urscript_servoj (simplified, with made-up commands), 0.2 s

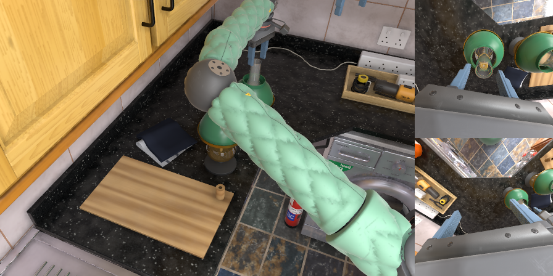R joints 140 48 -114 102 -56 98 -131, 689 -276 552, 0 0 -100, 0 100 0, 110. L joints 111 16 -101 78 -70 88 -110, 863 -64 352, 0 0 -100, -17 99 0, 58. Torso joints 716. Base. Camera 53 752 1027, 58 -43 -69, -59 -81 1
right: servoj([2.4469, 0.8430, -1.9917, 1.7787, -0.9820, 1.7179, -2.2833])
right: rq_move(0)
left: servoj([1.9320, 0.2752, -1.7713, 1.3621, -1.2176, 1.5442, -1.9235])
left: rq_move(121)
set_torso([0.716])
set_base([0.000, 0.000, 0.0000])

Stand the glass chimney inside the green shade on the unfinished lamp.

right: servoj([2.4467, 0.8416, -1.9915, 1.7768, -0.9816, 1.7184, -2.2836])
left: servoj([1.9598, 0.2840, -1.7506, 1.3777, -1.1981, 1.5756, -1.9095])
set_base([0.000, 0.000, -0.0002])
